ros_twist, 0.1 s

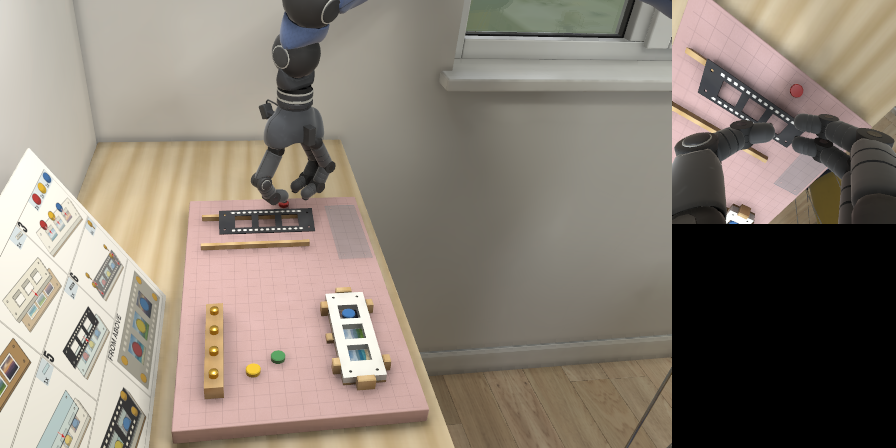R 821 -304 933, 0 1 -100, -69 -72 -1, 21, tips 0 -22 159, 15 21 160, -15 21 160. Camera 691 642 1502, 4 -84 -55, -99 -9 6

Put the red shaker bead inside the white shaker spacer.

twist: {linear: {x: 0.050, y: -0.106, z: -0.031}, angular: {x: 0.00, y: 0.02, z: -0.36}}
gripper: {position: 0.021}
thumb: {thumb_x: 0.000, thumb_y: 0.000, thumb_z: 0.000}
index: {index_x: 0.000, index_y: 0.000, index_z: 0.000}
middle: {middle_x: 0.000, middle_y: 0.000, middle_z: 0.000}
